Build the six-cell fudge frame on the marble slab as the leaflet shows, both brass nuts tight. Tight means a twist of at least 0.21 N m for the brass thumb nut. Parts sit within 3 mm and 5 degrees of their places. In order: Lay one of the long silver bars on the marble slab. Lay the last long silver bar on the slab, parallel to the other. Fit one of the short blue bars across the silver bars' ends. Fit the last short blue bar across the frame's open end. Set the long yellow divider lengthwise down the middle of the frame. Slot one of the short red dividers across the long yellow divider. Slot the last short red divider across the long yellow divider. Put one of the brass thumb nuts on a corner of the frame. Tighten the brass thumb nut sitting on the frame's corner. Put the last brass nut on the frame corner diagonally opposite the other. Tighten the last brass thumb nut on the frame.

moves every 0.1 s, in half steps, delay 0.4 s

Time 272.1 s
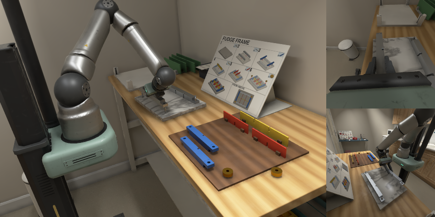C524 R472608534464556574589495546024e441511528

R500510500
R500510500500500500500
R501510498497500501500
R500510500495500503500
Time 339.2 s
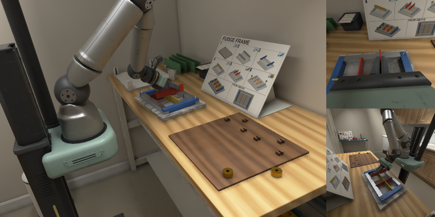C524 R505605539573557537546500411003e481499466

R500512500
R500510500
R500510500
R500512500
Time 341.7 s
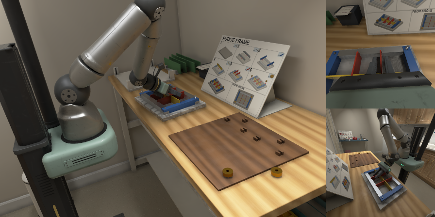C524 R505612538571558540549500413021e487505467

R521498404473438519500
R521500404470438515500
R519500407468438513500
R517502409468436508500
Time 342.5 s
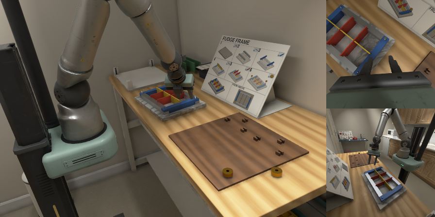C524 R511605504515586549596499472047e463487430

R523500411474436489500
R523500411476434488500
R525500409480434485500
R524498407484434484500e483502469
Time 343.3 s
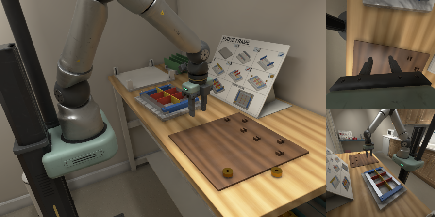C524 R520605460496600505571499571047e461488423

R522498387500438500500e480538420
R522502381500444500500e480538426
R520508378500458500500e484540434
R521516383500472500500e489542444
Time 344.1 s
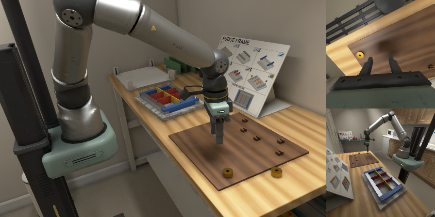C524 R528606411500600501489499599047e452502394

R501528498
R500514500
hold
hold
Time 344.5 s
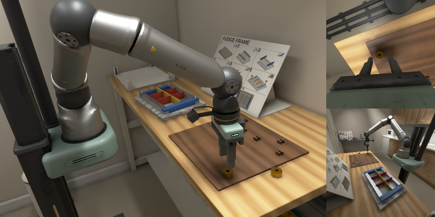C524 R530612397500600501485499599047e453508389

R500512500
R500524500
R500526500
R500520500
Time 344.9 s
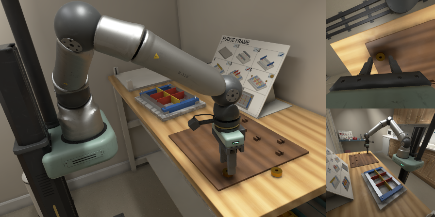C524 R530617397500600500485500599047e454509388

R500514500
R500510500
hold
R500502500500500500460
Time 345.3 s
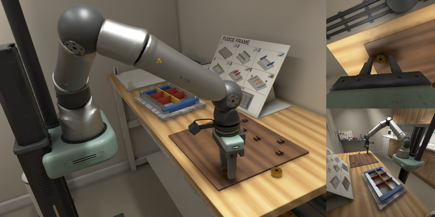C524 R530620397500600500485500599047e456511388

R500500500500500500460
R500500500500500500465
hold
R500496500
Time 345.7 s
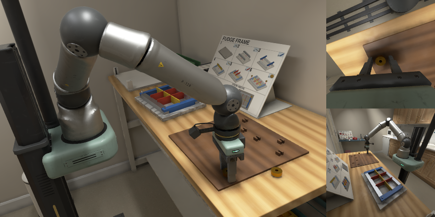C524 R530623397500600500485500599047e457512388

R500478500
R499456504500498500500e484480503
R497436522500486500500e478470510
R496428545500472500500e479466519
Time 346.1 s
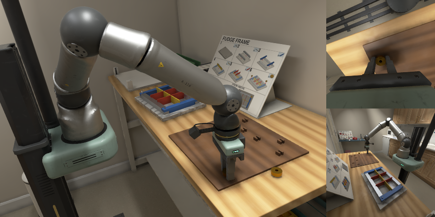C524 R530623397500600500485500599029e457512388

R496442572500454500500e489470522
R493464594500440500500e502482520
R491480604500434500500e513492517
R491488604500432500500e520498515
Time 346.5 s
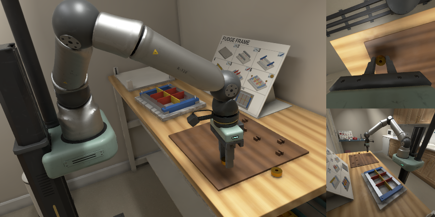C524 R530610402500600500474500597029e452506390

R491494606500432500500e528502517
R491498606500432500500e534508517
R491498606502432501500e538512519
R491500604501434503500e543516522
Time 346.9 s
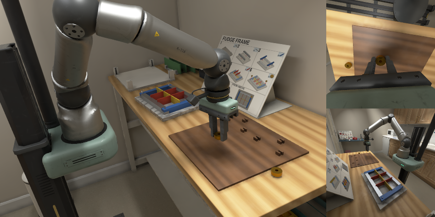C524 R529604421500600500437500577029e453503393

R491500604500434500500e548518526
R491500606500432500500e550518529
R491500604500432500500e552522534
R491500606502432501500
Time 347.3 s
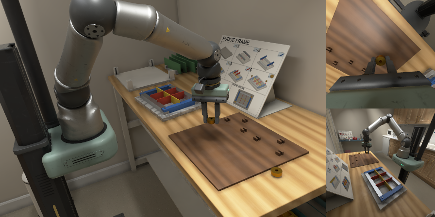C524 R527604445500600500406500535029e460504397

R491500606502434501500
R491500604500434500500
R493500605501432498500e555530556
R491500606501432498500e555536558
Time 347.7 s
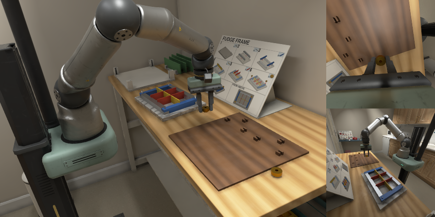C524 R526604469500600500402500482029e472509404

R491502606500434500500e552534567
R491504604500434500500e546534572
R493506594502440501500e539532567
R493508580502448501500e531528560
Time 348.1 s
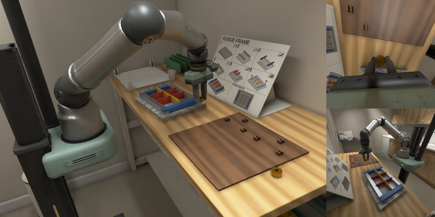C524 R525604493500600500424500435029e484514415

R495510561501460498500e524524550
R496512545501472498500
R498512527500484500500
R500514513500492500500
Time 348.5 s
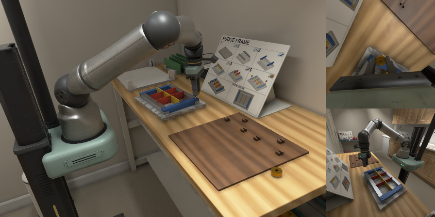C524 R524605514500600500463500407029e495522430

R499510504
R500506500
hold
hold
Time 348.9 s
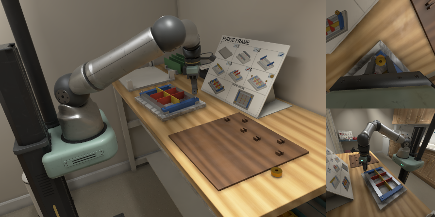C524 R523608523500600500481500402029e500526439

hold
R499504497
R499506497
R501508498
R500510500
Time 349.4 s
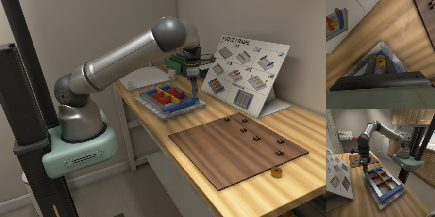C524 R523609524500600500482500402029e500527439

R500510500
R500510500
R500508500
R500506500499504502500
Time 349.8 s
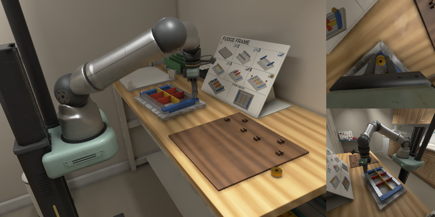C524 R523611523500600500482500402029e500528439

R500502500500526500500
R500502500500554500500e497492503
R500502500500580500500
R500502500500596500500
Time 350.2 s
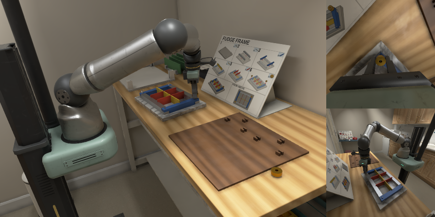C524 R523613523500600500481500402029e501529439

R500502500500604500500e489474513
R500502500500606500500
R500504500500606500500
R500504500500604500500e486472517
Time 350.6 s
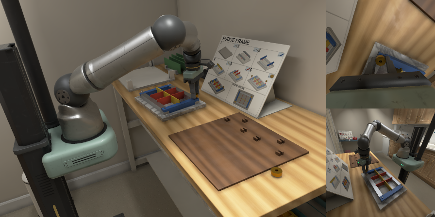C524 R523613523500600500438500421029e500526440

R500504500500604500500
R500504500500606500500
R500504500500606500500e482472522
R500504500500606500500
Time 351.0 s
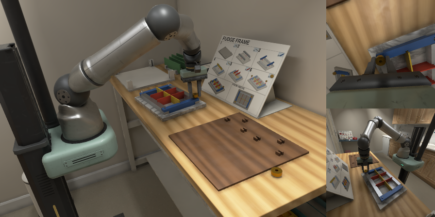C524 R523613523500600500400500490029e497519444

R500504500500606500500e482472524
R500504500500606500500
R500504500500606500500
R500504500500606500500e481476527
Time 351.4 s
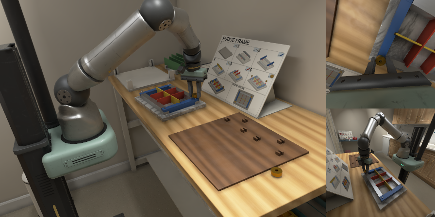C524 R523613523500600501424500565029e493512449

R500504500500604500500
R500504500500604500500
R500504500500606500500e479480531
R500504500500606500500
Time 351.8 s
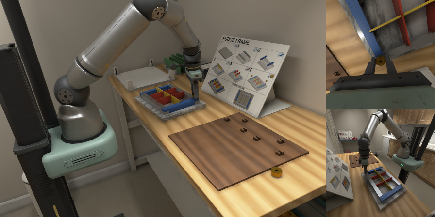C524 R523613523500600500506500600029e488504456

R500504500500606500500
R500504500500606500500e480486529
R500504500500604500500
R501504498500604500500
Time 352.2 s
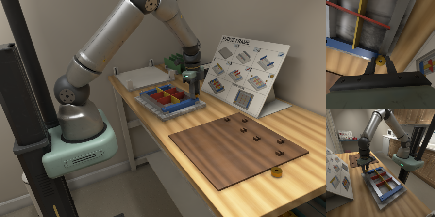C524 R523613523500600500569500572029e484500462

R500504500500606500500
R498504499500604500500e463486557
R498504499500588500500e455486567
R499506497497572501500e452492577
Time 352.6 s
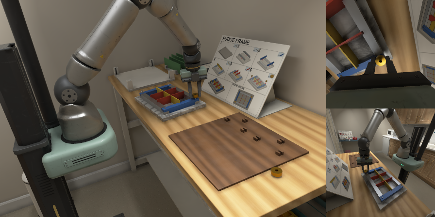C524 R523613523500600500600500500029e479497469

R499506497497566501500e443498593
R499506497498564499500e435508603
R499506497498562499500e434522607
R500504500498542499500e453522575
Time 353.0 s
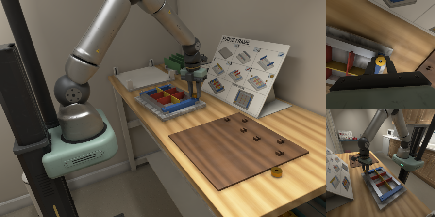C524 R523613523500600500575500434029e472493480

hold
hold
R501504498500500500510
hold
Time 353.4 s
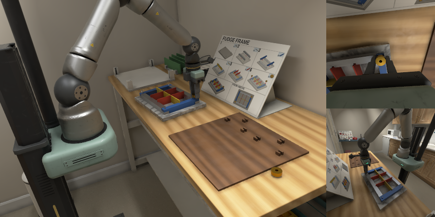C524 R523613523500600500536500407029e459495501

hold
hold
R497500501
Re495502509
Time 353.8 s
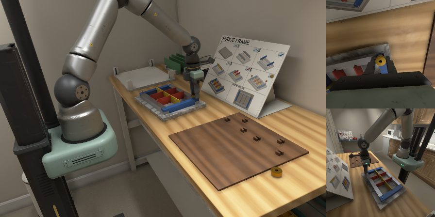C524 R523613523500600500532500405038e457496504

R499498502500496500500
R499498502500478500500e489506515
R501498498500452500500e489506513
R499500502500424500500
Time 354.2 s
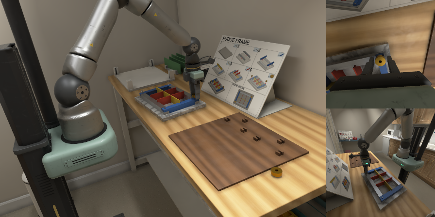C524 R523613523500600500533500406039e457496504

R500500500500406500500
R501500498500398500500
R500500500500394500500
R502500501500394500500
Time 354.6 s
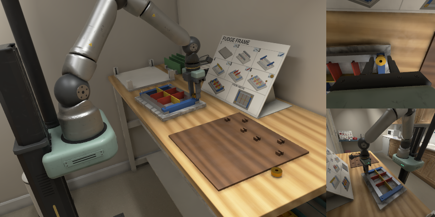C524 R523613523500600500556500417039e455497507

R500500500500396500500
R500500500500396500500
R500500500500394500500
R500500500500394500500
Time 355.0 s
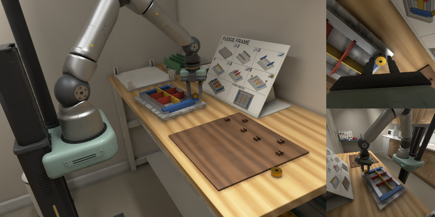C524 R523613523500600500598500482039e458495501

R500500500500396500500
R500500500500396500500
R500500500499396502500
R500500500499396502500
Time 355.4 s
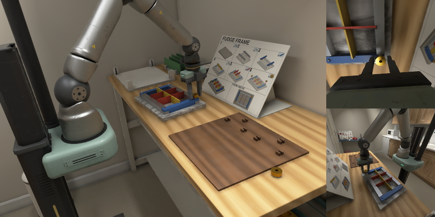C524 R523613523501600500581500559039e462493494

R500500500500394500500
R498500499500394500500
R500500500500396500500
R500502500500396500500
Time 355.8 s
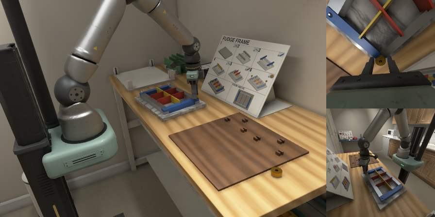C524 R523613523500600500513500599039e466493488

R500500500500396500500
R500500500499394502500
R500500500500394500500e526510464
R500500500500396500500
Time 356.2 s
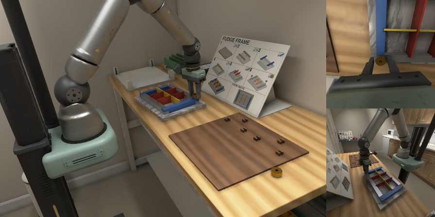C524 R523613523500600500437500578039e471493481

R500500500500396500500
R500500500500394500500
R498500499500396500500
R500500500500396500500
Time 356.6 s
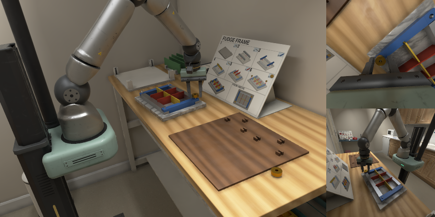C524 R523613523500600500400500498039e477495472

R502502501500396500500
R500502500500410500500
R500500500500428500500
R500500500500458500500
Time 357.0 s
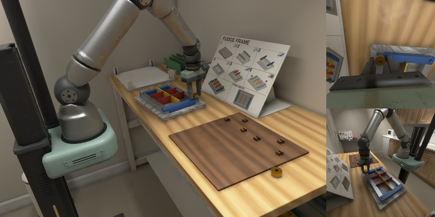C524 R523613523500600500426500433039e480497468

R500500500500486500500
hold
R500500500500500500500
hold
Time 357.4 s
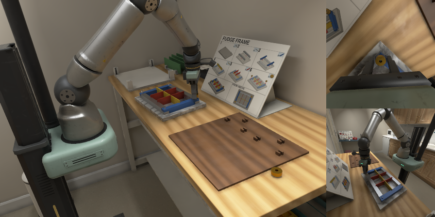C524 R523613523500600500479500402039e484501462

R500500500500500500462
hold
hold
hold
R500500500500502500500
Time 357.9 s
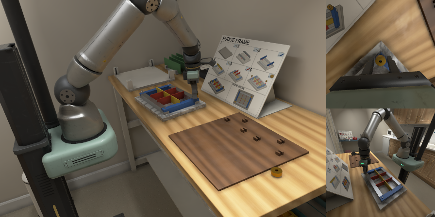C524 R523613523500600500482500402039e484501461

R500500500500522500500
R500500500500550500500
R500500500500576500500
R500500500500594500500
R500500500500602500500
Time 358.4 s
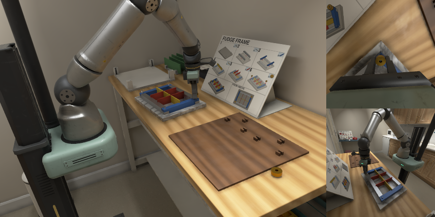C524 R523613523500600499482500402029e484501462

R500500500500604500500
R500500500500604500500
R500500500500606500500
R500500500500606500500
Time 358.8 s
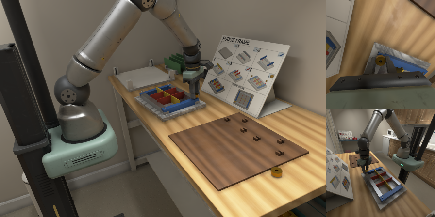C524 R523613523500600500433500425029e481498466

R500500500500604500500
R500500500500604500500
R500500500500606500500
R500500500500606500500e482494524
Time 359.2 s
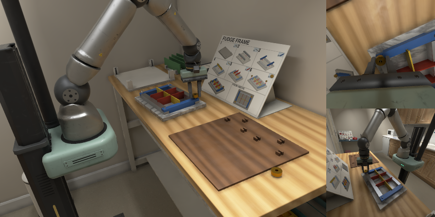C524 R523613523499600500400499497029e476495473

R498500499500604500500
R498500499500604500500
R498500499500606500500
R500500500500606500500
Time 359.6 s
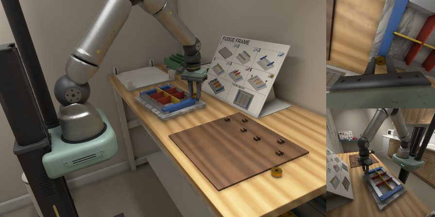C524 R523613523499600500429499570029e472494480

R500500500498604499500
R500500500500604500500
R500500500500606500500
R500500500500606500500
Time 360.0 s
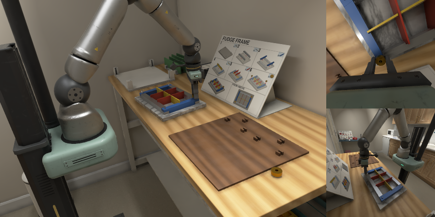C524 R523613523500600501502499600029e468493486

R500500500500604500500
R500500500500604500500
R500500500500606500500
R500500500500606500500
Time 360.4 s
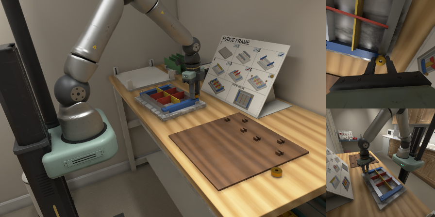C524 R523613523500600500574500568029e464493493

R500500500500604500500e485508527
R500500500500604500500
R500500500500604500500
R500500500500590500500
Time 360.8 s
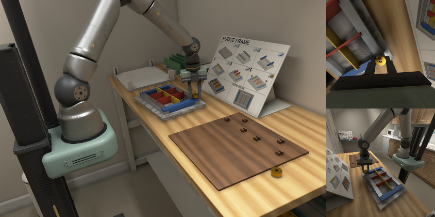C524 R523613523500600500600500493029e459494500

R500500500500572500500e481518534
R500500500500544500500
hold
hold
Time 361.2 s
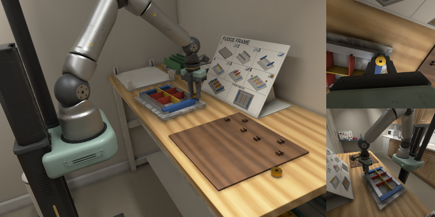C524 R523613523500600500564500423029e455496507

R500500500500500500510
hold
hold
hold
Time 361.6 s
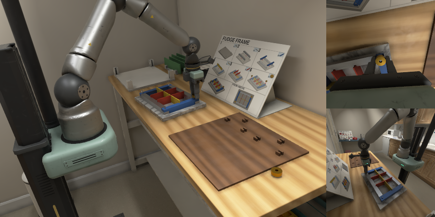C524 R523613523500600500533500406029e453499511

R500500500500498500500
R500500500500478500500
R500500500500450500500
R500500500500424500500
R500500500500406500500
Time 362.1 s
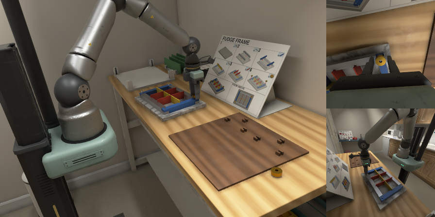C524 R523613523500600500533500406039e453499511

R500500500500398500500
R500500500500396500500
R500500500500396500500
R500500500500394500500
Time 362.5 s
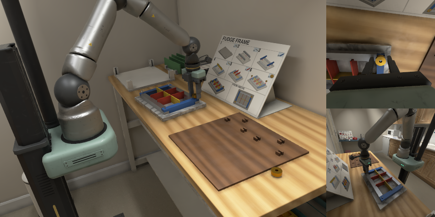C524 R523613523500600500564500423039e454497508

R500500500500394500500
R500500500500396500500
R500500500500396500500
R500500500500394500500
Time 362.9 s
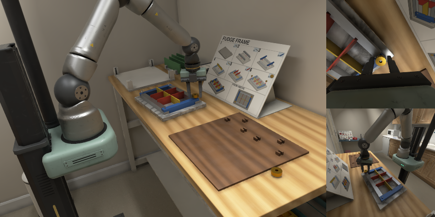C524 R523613523501600500600499492039e458495501

R500500500499394502500
R500500500499396502500
R500500500500396500500
R500500500500396500500
